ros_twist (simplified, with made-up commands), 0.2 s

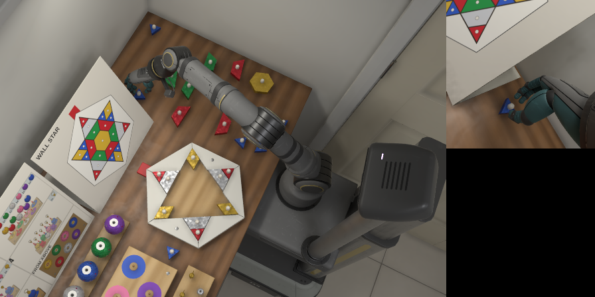R 621 -17 51, -1 0 -100, 94 34 -1, 24, tips 12 21 104, 20 58 106, 5 58 105. Base. Camera 221 591 1461, 6 -37 -93, -90 -43 11

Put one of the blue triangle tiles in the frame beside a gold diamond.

twist: {linear: {x: 0.007, y: -0.002, z: -0.002}, angular: {x: 0.00, y: 0.00, z: 0.00}}
gripper: {position: 0.024}
thumb: {thumb_x: 0.000, thumb_y: 0.000, thumb_z: 0.000}
index: {index_x: 0.000, index_y: 0.000, index_z: 0.000}
middle: {middle_x: 0.000, middle_y: 0.000, middle_z: 0.000}
cmd_vel: {linear: {x: 0.000, y: 0.000}, angular: {z: 0.00}}
